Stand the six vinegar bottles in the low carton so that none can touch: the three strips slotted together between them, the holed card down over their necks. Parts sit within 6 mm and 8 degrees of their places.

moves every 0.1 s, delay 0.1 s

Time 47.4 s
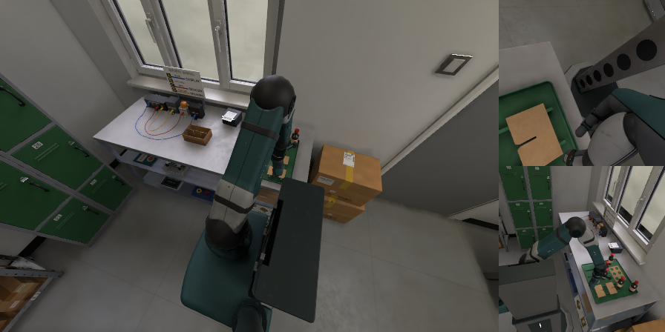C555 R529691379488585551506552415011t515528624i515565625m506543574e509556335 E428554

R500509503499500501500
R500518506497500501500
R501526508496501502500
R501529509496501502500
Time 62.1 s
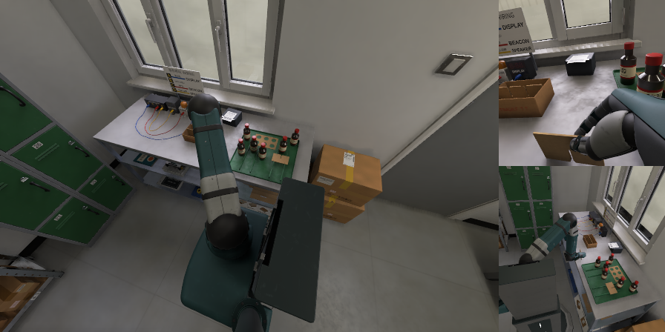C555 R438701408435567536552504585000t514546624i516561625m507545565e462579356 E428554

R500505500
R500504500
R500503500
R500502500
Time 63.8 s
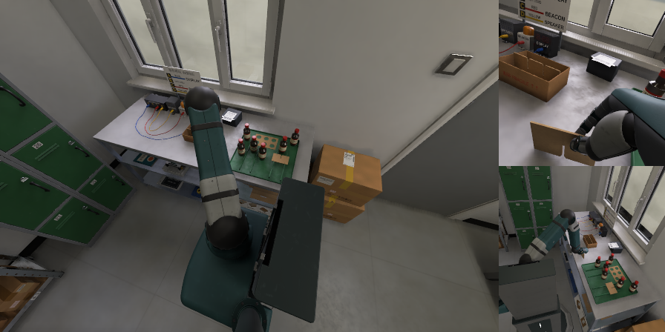C555 R438700414460591511524499597000t514546623i516561624m507545564e463571351 E428554

R498499512500481483500m500500501
R497500511501481483500
R497500511503480484500
R496499511504480484500
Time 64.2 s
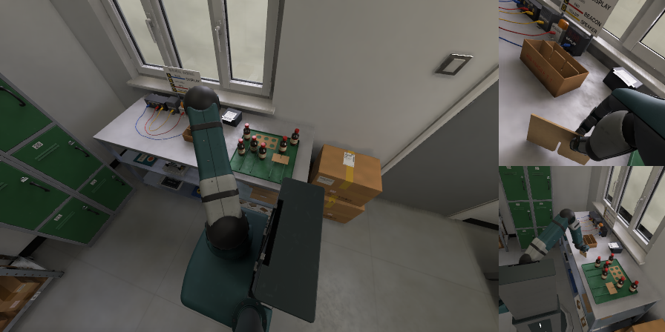C555 R438700419483598503495496600000t515546623i516561624m507545565e462571351 E428554

R495499511505480485500
R494500509506480485500
R493500508507480486500t501504499
R493500508508481486500t501503499
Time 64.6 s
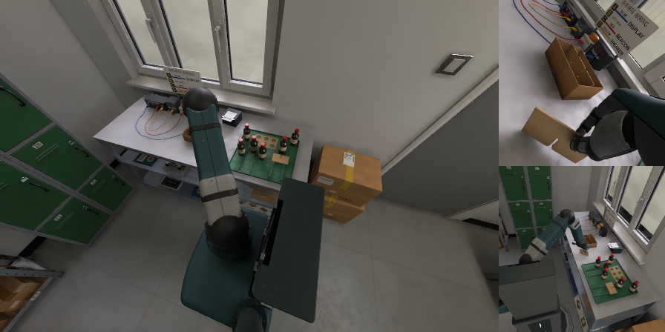C555 R437700423504600508465494593000t515546623i516561624m507545565e461572352 E428554

R493501507510481486500
R493501506511481486500t501504498
R492501506512482487500t501505498i500495499
R492501505514483487500t500504499i500496499m500500499
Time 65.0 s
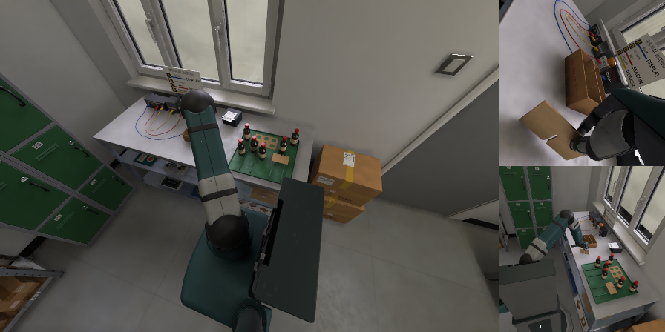C555 R435700427520595525439492579000t515546623i516561624m507545565e458574352 E428554

R492502503515483487500t500505499i500495499
R493502502517484488500t500504499i500497499
R494503502517487489500t501503499
R495504501516489490500i501496499
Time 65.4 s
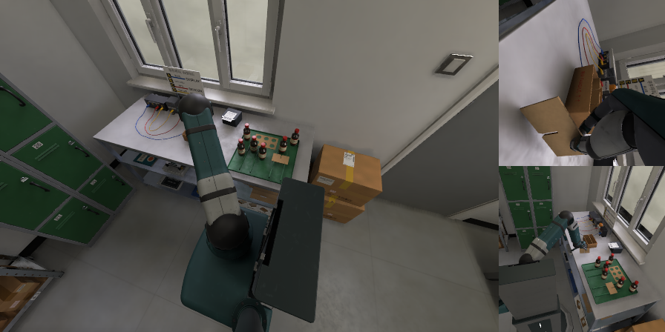C555 R432700430527582551420490559000t514546624i516561625m507545564e455578353 E428554

R497505503514492492500i501497499
R500508505509495495500t501504498i501496499
R501507505505498498500i500497499m500500501
R501503503t500503499
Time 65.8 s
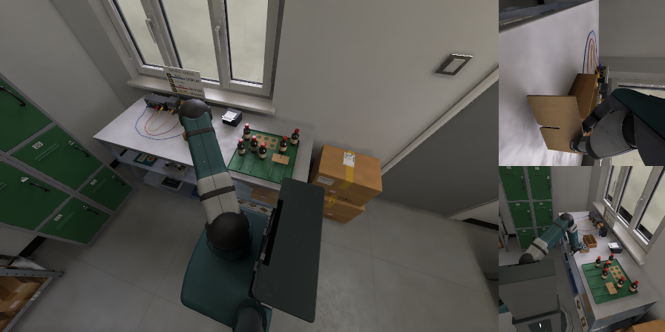C555 R431702432529567568412490546000t515546624i516561624m507545564e454584356 E428554

R501501500501500500500
hold
hold
Rt501504498i501496499
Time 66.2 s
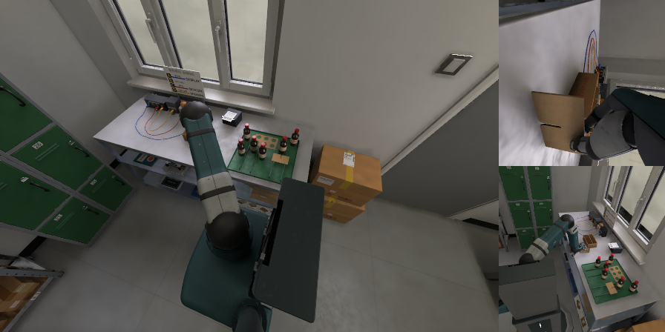C555 R431703433529565570412489546000t515546624i516561624m507545565e453586356 E428554

hold
Rm500500499
R500498500t500504499
R500490500
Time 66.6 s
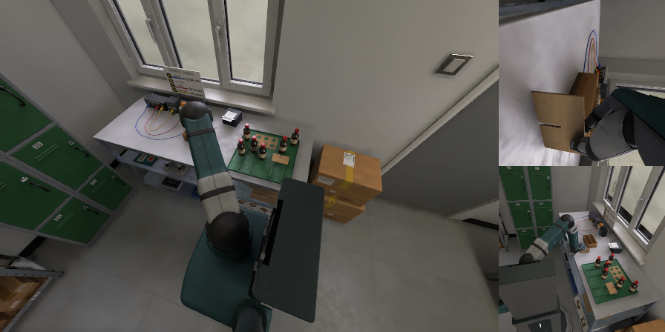C555 R431703433529565570412489546000t515546623i516561624m507545564e453586356 E428554

R500481500
R500472500
R500466500
R499462501
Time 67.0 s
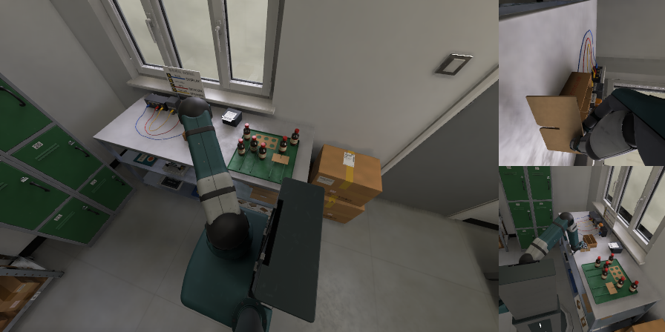C555 R431694433528565570412489546000t515546623i516561624m507545564e455576352 E428554

R496463505
R485470518501498499500
R474479532502497498500
R465488543503496499500t501505498i500495499
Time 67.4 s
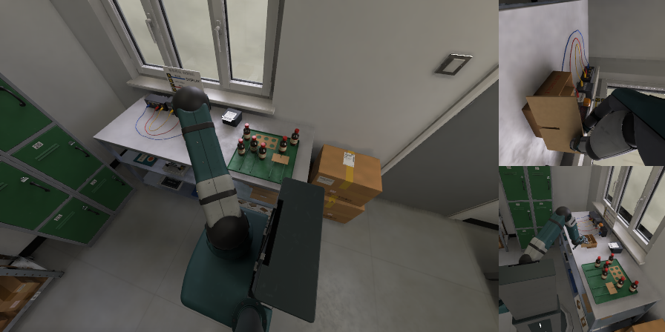C555 R428681436528565571411489545000t515546623i516561624m507545564e455569349 E428554

R459495547503495499500
R457498547503495498500t501506498i501493498
R458498547504495499500t501508497i501492497m500500499
R461500542504496499500t501509496i501491497
